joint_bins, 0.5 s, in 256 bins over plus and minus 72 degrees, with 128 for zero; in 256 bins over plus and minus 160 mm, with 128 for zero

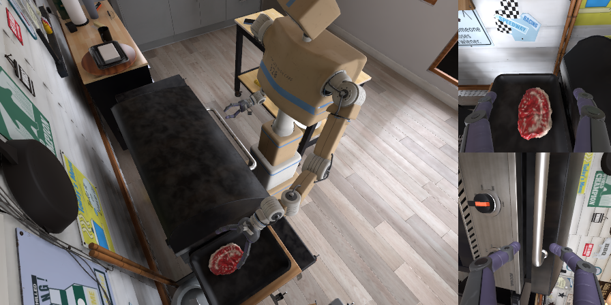R joints -42 6 -17 82 28 39 14, 219 -280 945, 98 -6 -17, 17 0 99, 48, tips 0 -32 146, 0 33 146. L joints 34 21 10 61 -30 -43 109, 634 451 1083, 76 3 -64, 3 -100 0, 126, tips 0 75 146, 0 -74 147. Torso joints 726. Camera 764 653 2056, -30 -49 -82, -86 51 1

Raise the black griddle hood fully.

145 128 129 125 123 115 126 33 128 141 128 128 117 128 128 128 128 129 128 128 128 255 128 128 128 128 128 128 128
